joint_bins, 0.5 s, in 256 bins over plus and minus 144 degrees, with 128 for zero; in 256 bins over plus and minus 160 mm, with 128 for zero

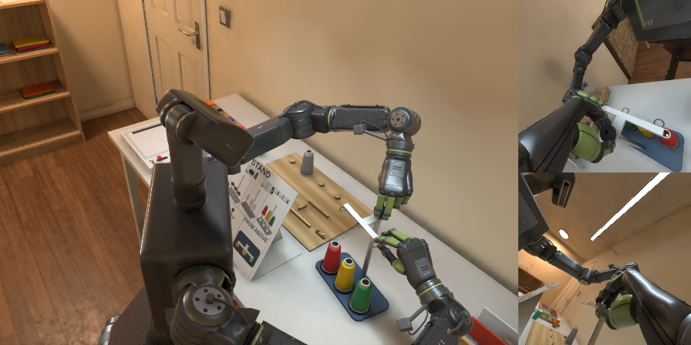R joints 74 30 -87 70 10 73 74, 462 17 258, -32 88 -34, -11 32 94, 2, tips 15 36 125, 24 53 126, 6 53 124, -10 43 56, -22 42 51. L joints 95 33 -74 77 123 -91 -59, 483 104 284, 0 -1 -100, 33 94 -1, 22, tips 15 -28 124, 24 -66 125, 6 -64 125, -10 -43 56, -22 -41 51. Torso joints 447. Base. Camera 81 -655 1008, 9 78 -61, 99 -10 2

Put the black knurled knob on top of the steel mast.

128 128 128 128 128 128 128 0 128 128 128 128 128 128 128 128 128 128 128 128 128 128 128 128 129 128 130 127 130 132 87 127 144 131 130 115 131 128 120 130 128 128 128 128 128 128 128 128 128 128
